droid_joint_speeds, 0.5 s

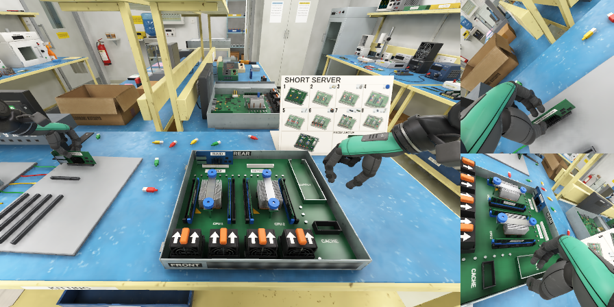R joints 117 86 -102 119 106 -60 -19, 445 -265 130, -1 0 -100, 64 77 -1, 22, tips 15 28 125, 24 66 125, 6 66 126, -10 40 66, -21 39 59. L joints 103 63 -102 51 107 -50 -20, 630 549 72, 0 2 -100, -100 5 1, 14, tips 15 -32 124, 24 -61 125, 6 -62 125, -10 -40 66, -22 -39 59. Torso joints 220. Base. Camera 159 0 432, 79 0 -61, 0 -100 0

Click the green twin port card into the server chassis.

[-0.01, -0.03, 0.00, -0.01, 0.00, 0.02, -0.01, 0.76, 0.000, 0.000, 0.000, 0.000, 0.000, 0.000, 0.000, 0.000, 0.000, 0.000, 0.000, 0.000, 0.000, 0.000, 0.000, 0.00, 0.00, 0.00, 0.00, 0.00, 0.00, 0.00, 1.00, 0.000, -0.013, 0.000, 0.000, 0.014, 0.000, 0.000, 0.019, 0.000, 0.000, 0.000, 0.000, 0.000, 0.000, 0.000, 0.000, 0.000, 0.000, 0.000]
